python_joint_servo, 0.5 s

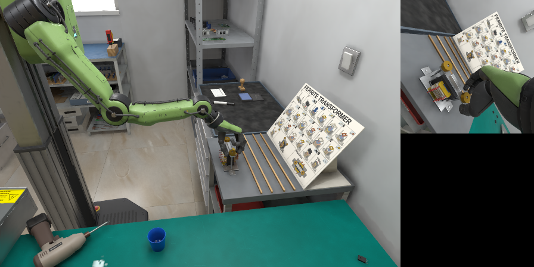R joints 28 9 66 -54 -20, 650 -274 942, 7 -34 -94, 98 21 0, 36, tips 15 21 124, 24 72 126, 6 72 125, -10 40 66. Torso joints 877. Base. Camera 394 -1006 1519, 15 83 -54, 98 -18 -1
arm.servo_j([0.487, 0.152, 1.157, -0.936, -0.351])
arm.gripper.move(0.036)
arm.move_thumb(0.015, 0.021, 0.124)
arm.move_index(0.024, 0.072, 0.126)
arm.move_middle(0.006, 0.072, 0.125)
arm.move_ring(-0.010, 0.040, 0.066)
torso.move(0.877)
base.move(0.000, 0.000, 0.000)

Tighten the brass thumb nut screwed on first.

arm.gripper.move(0.016)
arm.move_thumb(0.015, 0.031, 0.125)
arm.move_index(0.024, 0.061, 0.126)
arm.move_middle(0.006, 0.062, 0.125)
arm.move_ring(-0.010, 0.040, 0.067)
